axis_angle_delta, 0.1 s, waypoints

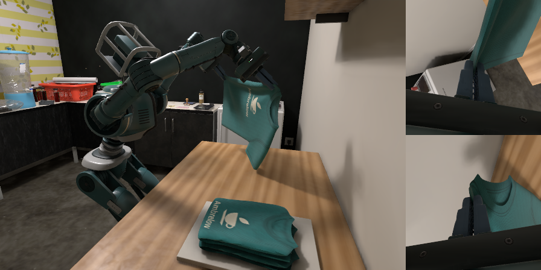R 670 -212 1153, 74 -11 -66, -65 -37 -67, 4. L 468 117 1159, 59 34 -74, -64 -37 -68, 4. Base. Camera 614 -1054 1223, -20 94 -29, 98 21 0

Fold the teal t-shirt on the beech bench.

right position: 0.8 3.3 0.0; rotation: -0.04 -0.02 1.00 2.6; gripper: 0.0
left position: -0.5 2.5 0.0; rotation: 0.08 0.02 1.00 2.3; gripper: 0.1
base: -0.1 -0.6 -2.1
